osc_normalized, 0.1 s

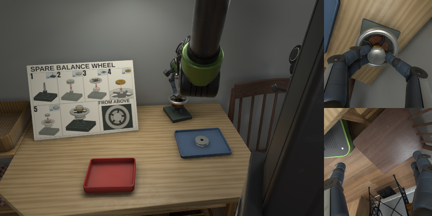R 566 -20 120, 0 0 -100, 100 0 0, 126, tips 0 -75 146, 12 74 147, -12 74 147. L 595 433 121, -1 -1 -100, 55 84 -1, 26, tips 0 21 144, 12 -22 146, -12 -22 146. Base. Camera -332 151 640, 79 31 -53, 37 -93 2

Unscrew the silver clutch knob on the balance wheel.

[0.000, 0.000, 0.000, 0.000, 0.000, 0.000, -1.00, 0.000, 0.000, 0.000, 0.000, 0.000, 0.000, 0.000, 0.000, 0.000, -0.003, -0.001, 0.000, 0.003, -0.002, 0.328, 0.83, 0.000, -0.017, -0.012, 0.000, 0.014, -0.009, 0.000, 0.017, -0.010, 0.000, 0.000, 0.000]
